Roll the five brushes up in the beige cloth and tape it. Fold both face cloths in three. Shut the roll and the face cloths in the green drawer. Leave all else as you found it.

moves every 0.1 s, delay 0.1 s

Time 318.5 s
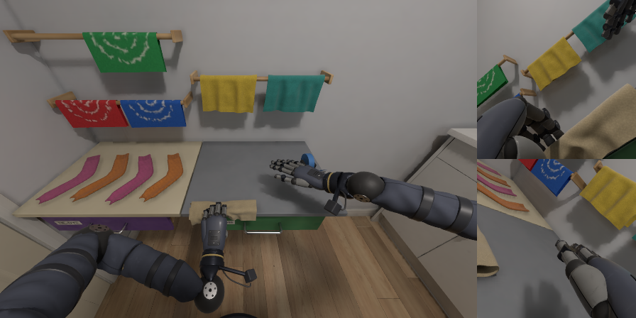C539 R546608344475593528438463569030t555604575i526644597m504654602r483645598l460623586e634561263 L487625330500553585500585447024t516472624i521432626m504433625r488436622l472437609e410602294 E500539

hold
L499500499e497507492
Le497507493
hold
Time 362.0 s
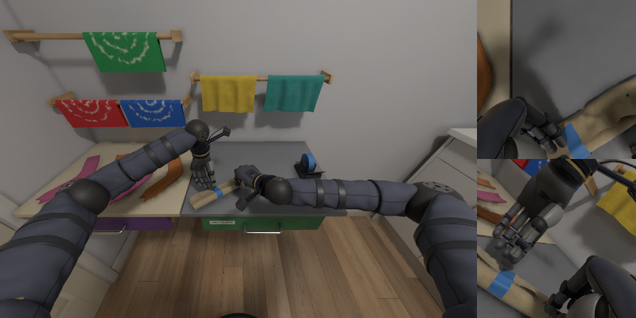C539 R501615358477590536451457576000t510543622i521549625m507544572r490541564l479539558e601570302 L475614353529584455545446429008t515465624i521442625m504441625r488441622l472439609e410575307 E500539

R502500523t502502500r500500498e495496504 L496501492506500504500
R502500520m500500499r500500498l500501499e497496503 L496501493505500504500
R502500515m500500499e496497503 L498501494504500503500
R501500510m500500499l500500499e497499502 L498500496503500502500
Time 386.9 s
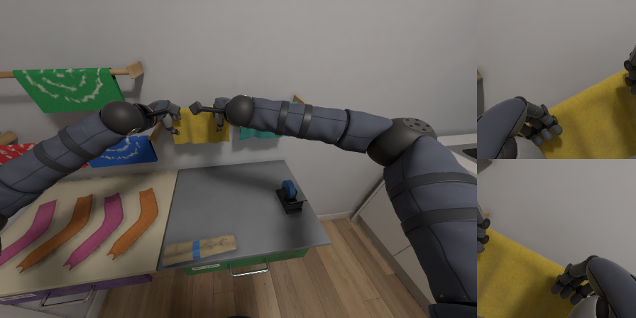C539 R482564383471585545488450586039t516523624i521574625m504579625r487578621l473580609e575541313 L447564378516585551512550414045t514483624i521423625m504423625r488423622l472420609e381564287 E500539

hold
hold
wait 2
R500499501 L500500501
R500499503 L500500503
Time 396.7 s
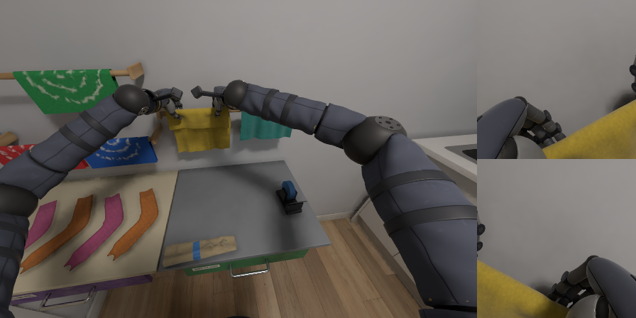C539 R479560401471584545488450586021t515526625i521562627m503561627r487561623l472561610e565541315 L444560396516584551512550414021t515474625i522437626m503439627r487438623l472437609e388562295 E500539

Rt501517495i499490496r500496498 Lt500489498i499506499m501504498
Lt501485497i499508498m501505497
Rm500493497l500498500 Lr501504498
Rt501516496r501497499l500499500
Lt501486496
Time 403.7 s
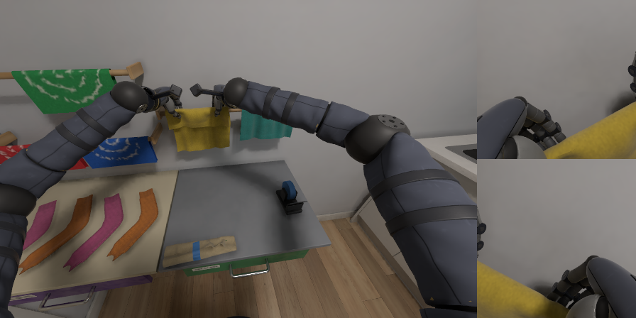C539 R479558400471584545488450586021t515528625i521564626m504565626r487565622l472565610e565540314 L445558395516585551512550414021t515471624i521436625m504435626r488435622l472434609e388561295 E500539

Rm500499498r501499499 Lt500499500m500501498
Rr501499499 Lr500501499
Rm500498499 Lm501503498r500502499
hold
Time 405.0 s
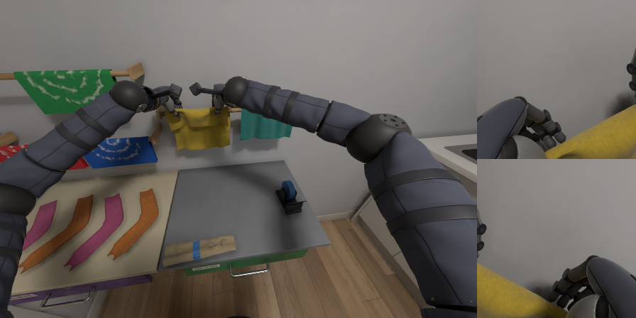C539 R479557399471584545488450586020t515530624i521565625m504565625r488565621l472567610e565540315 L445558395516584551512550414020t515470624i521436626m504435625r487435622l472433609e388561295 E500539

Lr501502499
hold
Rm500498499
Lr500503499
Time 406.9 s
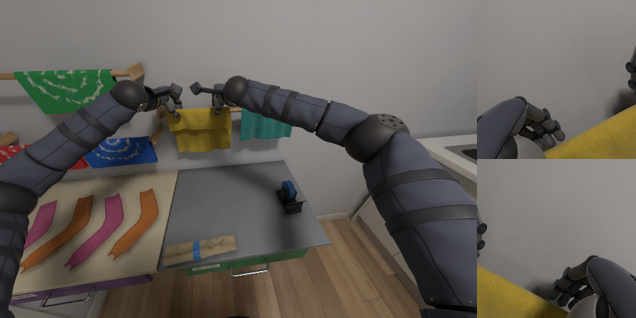C539 R479558401471585543488452587027t515526624i521567625m504568625r488568621l473570609e564539315 L445558396516586549512548413027t515474624i521433626m504433625r488431622l473430609e389561296 E500539

R500500502493500499500 L499499503493500499500
R500500503492500499500 L499499503492500499500
R500500503492500499500e489493499 L500500503492500499500
R500500503492500499500 L500501502492500499500
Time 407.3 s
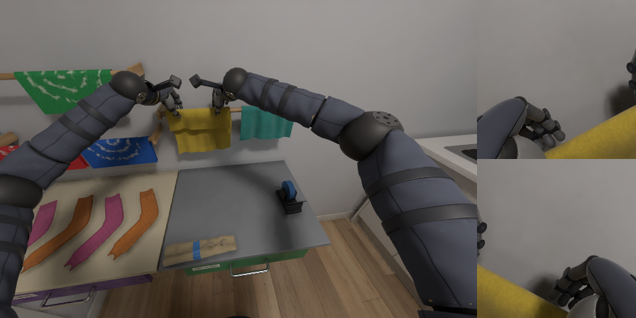C539 R479558401472590534487462591027t515525624i521567625m504568625r488568621l473570609e559537315 L444558396517590540513538408027t515475625i521433626m504433625r488431622l473430609e392558299 E500539

R500500502492500499500 L499501502492500499500t500499500
R500501501493500499500 L500501502493500499500
R500501501494500499500t500501500 L500500501494500499500t500498500
hold
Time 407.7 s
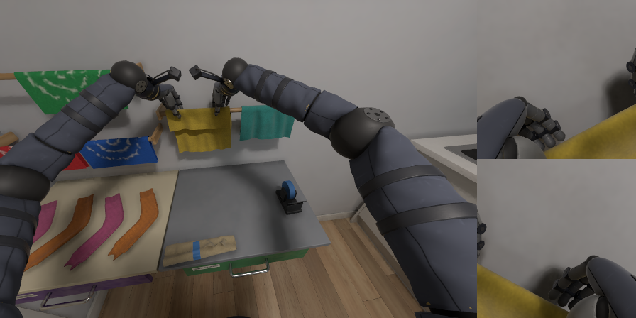C539 R479558401474594523487473595027t515525624i521567625m504568625r488568621l473570609e555537315 L444559397519594530513527405027t515475625i521433626m504433625r488431622l473430609e395556301 E500539

L500500500
Lt500498499
R500500500
hold
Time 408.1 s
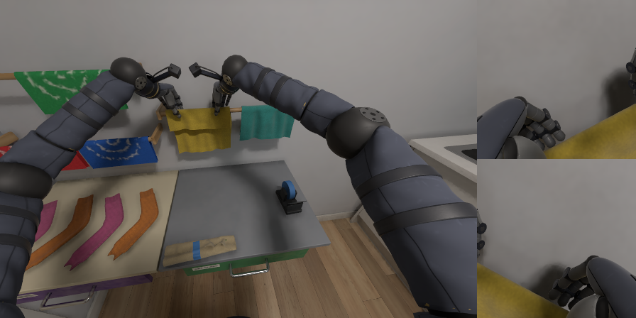C539 R479558402474594522487474596027t515526624i521567625m504568625r488568621l473570609e554537315 L444559397519594528513526404027t515474624i521433626m504433625r488431622l473430609e395556301 E500539

hold
hold
L499500501
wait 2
Lt500498500
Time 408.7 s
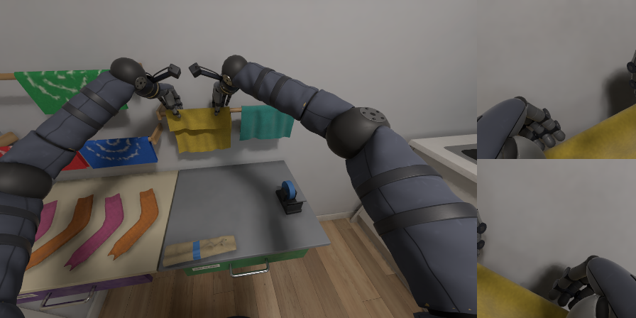C539 R479558402474594522487474596027t515526624i521567626m504568625r488568621l473570609e554537315 L444559397519594528513526404027t515475624i521433626m504433625r488431622l473430609e395556301 E500539

hold
hold
R500501501499500499500 L500501500499500500500t500497500
R500502501498500499500 L500502501498500500500
R499502501498500500500 L500502501498500500500
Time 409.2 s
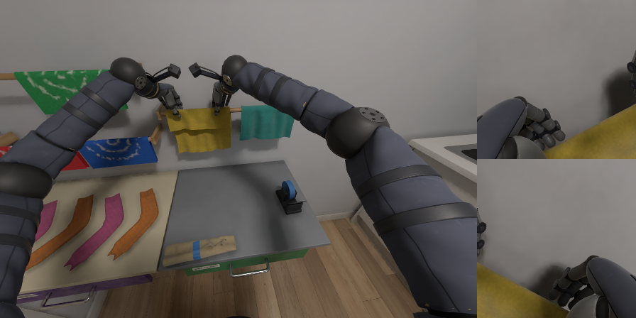C539 R479559402474594521486475596027t515526624i521567625m504568625r488568621l473570609e553537315 L444559397519594527513525404026t515474624i521433626m504433625r488431622l473430609e395556302 E500539

R500503501498500500500 L500502501498500500500
R501503501497500500500 L500502501497500500500
L500502501
R500501501
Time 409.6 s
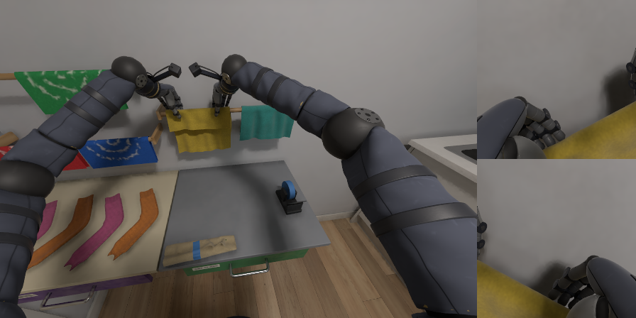C539 R479560402474595517486479597027t515526624i521567625m504568625r488568621l473570609e552537315 L444560397519595524513521403026t515474625i521433626m504433625r488431622l473430609e396555302 E500539

hold
hold
hold
R500500499t500501500i500499500m500499500r500495500l500495500 Li500502499r500505500l500504500
Rt500505499i500497499r500494500l500494500 L500500499t500494499i500504499m500501500r500507500l500507500
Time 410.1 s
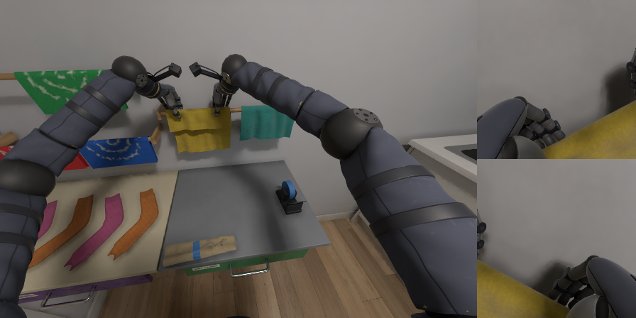C539 R479560402474595517486479597027t515526624i521567625m504567625r488567622l472569610e552537315 L444560397519595523513521403026t515474625i521433626m504433625r488432622l473431609e396555302 E500539

Rt500503500i500497500m500497500r500498500l500497500 Lt501490498i499506499m500502500
R501499499t500503500m500499500r500497500l500497500 L500499499
R501498499t501507498i500497499m500499499r500496500 L500498499r500503500
R500497499t501509498i500495499m500498500r500495500l500496500 L500497499t500491498i500505499m500501500r500504499l500502500
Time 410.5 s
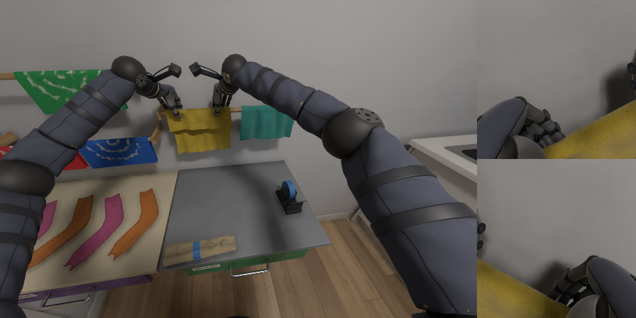C539 R479560401474595517486479597022t515528624i521565625m504566625r488564622l473564610e552537314 L444560397519595523513521403022t515472625i521436625m504434625r487436622l472436609e396555302 E500539

R500496499m500498500 L500496499t501490498m500502500
Lr500504499l500502500
R500496498t500510498i500496499m500498499r500496499 L500495498r500504499l500502500
R500495498t500509498r500496499 L501494498t500491498r500505499l500502500
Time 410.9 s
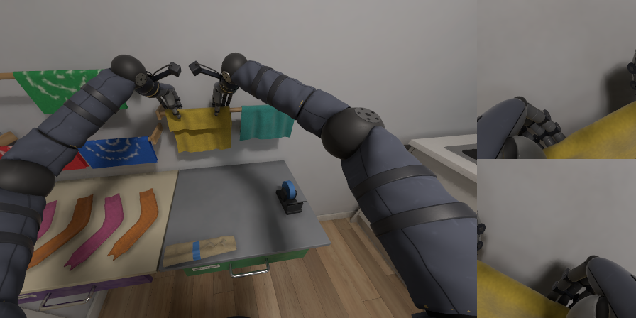C539 R479559401474595517486479597021t515528624i521564625m504564625r487563623l472563610e552537314 L444559396519595523513521403022t515473625i521436625m504435625r487437622l472437610e396555302 E500539

Rl500498499 Lt500493499i500503500l500502500
Rt501508498i500497499m500499500
Rt501507499i500498500 Lt501493499r501503499l500502500
Rt501506499
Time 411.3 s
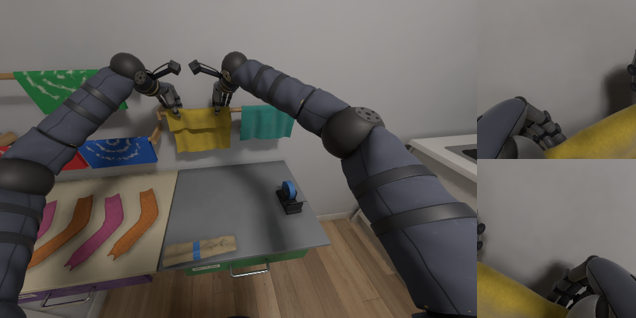C539 R479559401474595517486479597021t515527625i521563625m504564625r487563623l472561609e552536314 L444558396519595523513521403022t515474625i521437626m504435625r487437623l472439610e396554302 E500539

Lt501494499
Rt501510498i499496499m500498500 Lt501490498i500504499m500502500
R501498498t501511497m500497499r501495498l500499500 Lt501489498
R501497498t501512497i500495498 L500498498l501502499e499496499
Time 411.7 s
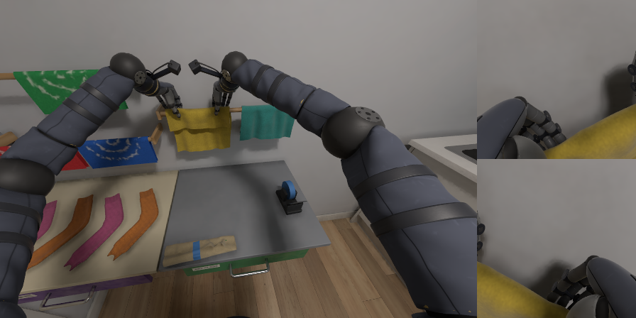C539 R479558401474595517486479597021t515528625i521563625m504564625r487563623l472561609e552536314 L444558396519595523513521403022t515473625i521437626m504436626r487437623l472439610e397554302 E500539

L500497498i500504499m500502499
R500497498r500496498 Lt501491498
R500496498 L501497499t500492498
L500497499t500493498i500503499
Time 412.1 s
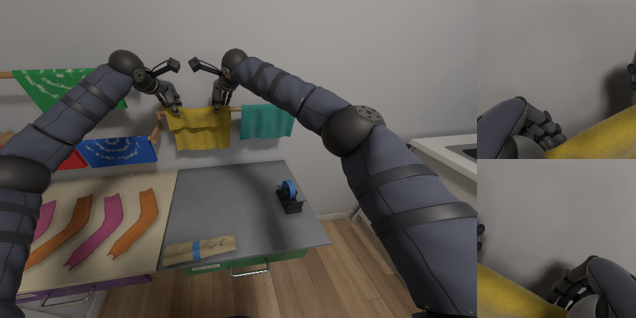C539 R479557401474595517486479597018t515530624i521561624m504563625r487562622l472560609e552535314 L444557396519595523513521403020t515472625i521438626m504436625r487436623l473441609e396553302 E500539

Rr500498499 Lt500494499
L500501500m500501500
Lt500494499i500502500m500502500
Lt500495499
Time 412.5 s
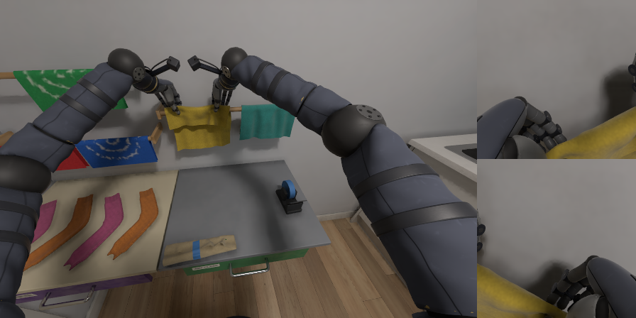C539 R479556401474595517486479597014t515533624i521560624m504563625r487562622l472560609e551535314 L444556396519595524513521403016t515469625i521440625m504436625r487437623l473441609e396552302 E500539

hold
Lt500496499l500501500
Rr501499500 Lt500497499
Li500501499
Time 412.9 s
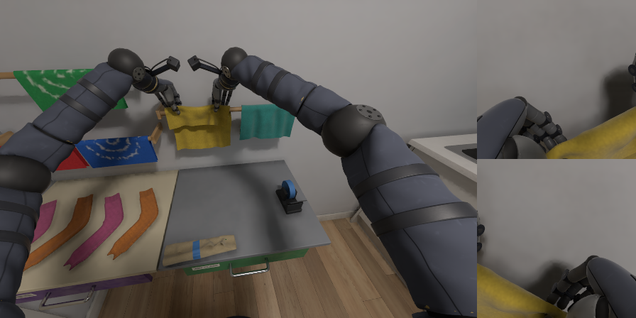C539 R479556401474595517486479597014t515533624i521560624m504563625r487562622l472560609e551535314 L444556396519595524513521403016t515469625i521440626m504436626r487437623l473442609e396552302 E500539

hold
hold
Lt500497500
hold
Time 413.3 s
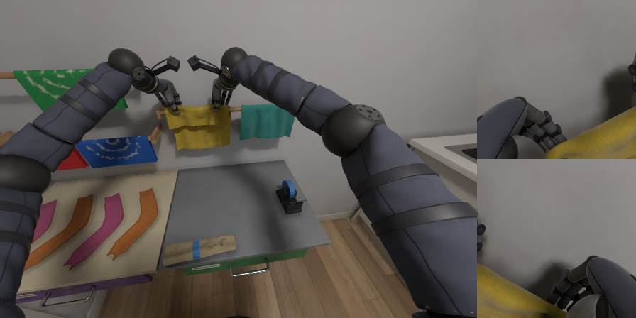C539 R479556401474595517486479597014t515533623i521560624m504563625r488563622l472560609e551535314 L444556396519595524513521403016t515469624i521440625m504437626r487437623l473442609e396552302 E500539

hold
hold
Rr500498499 Lt500498499
hold
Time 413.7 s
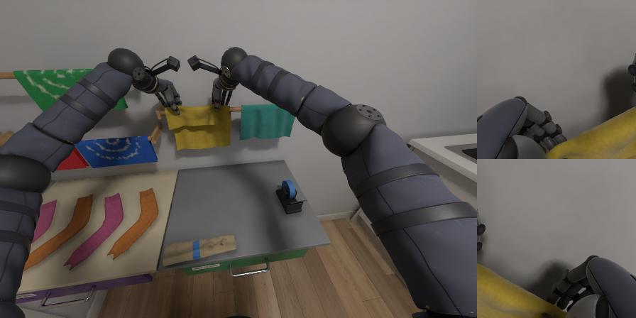C539 R479556401474595517486479597014t515533623i521560624m504563625r488563622l472560609e551535314 L444556396519595524513521403016t515469625i521440625m504436626r487437623l473442609e396552302 E500539

hold
Rr500499500
Lm500501500
hold
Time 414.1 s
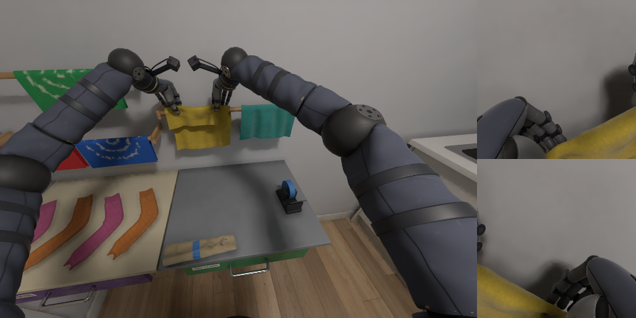C539 R479556401474595517486479597014t515533623i521560624m504563625r488563622l472560609e551535314 L444556396519595524513521403016t515469624i521440625m504437626r487437622l473442609e396552302 E500539

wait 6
Rt501509498i499497500m500497500r500498499 Lt500495499m500502499
Rt501515495i499493498m501495499r500497499 Lt501489497i499505499m500504498r500503499
R500501501t502518493i499492497 Lt502481495i499508498m500506498r500504498
Rt502518494i500491497m500494498l500499500 Lt502478492i499511496m500507497r500505498
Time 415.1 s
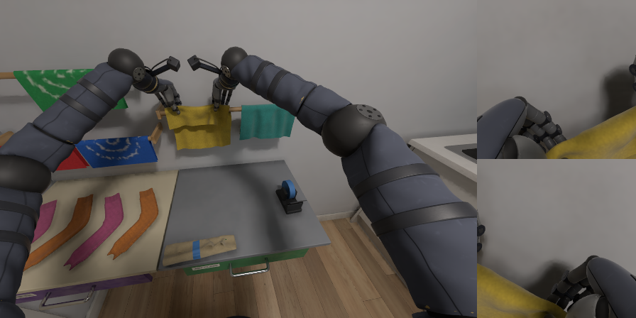C539 R479556401474595518486478597008t516537622i521558624m504562625r488562621l472560609e551535314 L444556397519595524513522403013t515467624i521441625m504437625r487437622l473442609e396552302 E500539

R500503502499500499500t501513496 L500502501i500509497
Rt501512496 Lt501485494m500505498r501502499l499501500
R500503502t501512495i499491497m500495498l500498500 L500503502t501488496i500506498m500503500
Rt501511496i499492498m501496499 Lt501490497m500502500r500501500
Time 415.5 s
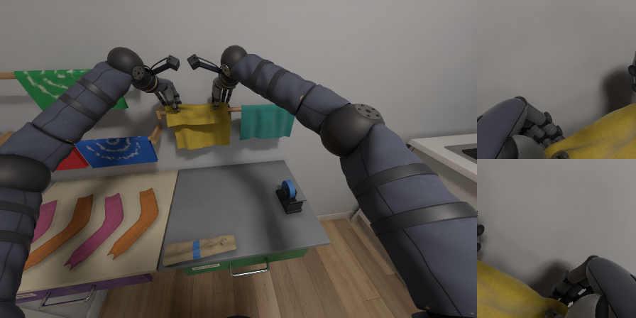C539 R479555401475595517486479597004t516541622i521558624m504560624r488560621l472559609e551535315 L444555396519595524513522403005t516462623i521443624m504440624r488440621l472443609e396552303 E500539

Rt500509497
R500503501t500508497i500493498 Lt500492498i499505499
Rt500507498i500494498m500497499l500499500 Lt500494498i499504499m500501500
Rt500505499i500495499 Lt500496499i500503499l500501500
